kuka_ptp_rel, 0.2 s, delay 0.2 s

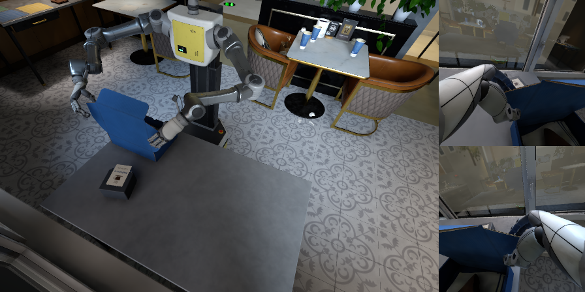R joints 59 58 -58 95 67 -35 74, 783 -176 225, 6 71 -71, 100 -8 0, 45, tips 14 21 134, 25 81 135, 7 81 135, -11 82 132. L joints 56 58 -53 95 70 -37 69, 782 196 226, 6 -70 -71, -100 -9 0, 45, tips 14 -20 134, 24 -82 135, 6 -81 135, -11 -82 132. Torso joints 708. Base. Camera 1280 699 947, -61 -23 -76, -42 91 6

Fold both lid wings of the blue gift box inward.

R: GRIP(33.3)
R: SET_thumb({thumb_x 0.0, thumb_y 3.0, thumb_z 0.0})
R: SET_index({index_x 0.0, index_y -4.3, index_z 0.0})
R: SET_middle({middle_x 0.0, middle_y -4.8, middle_z 0.0})
R: SET_ring({ring_x 0.0, ring_y -4.4, ring_z 0.0})
L: GRIP(36.2)
L: SET_thumb({thumb_x 1.0, thumb_y -4.0, thumb_z 0.0})
L: SET_index({index_x 0.0, index_y 3.9, index_z 0.0})
L: SET_middle({middle_x 0.0, middle_y 3.0, middle_z 0.0})
L: SET_ring({ring_x 0.0, ring_y 4.5, ring_z 0.0})
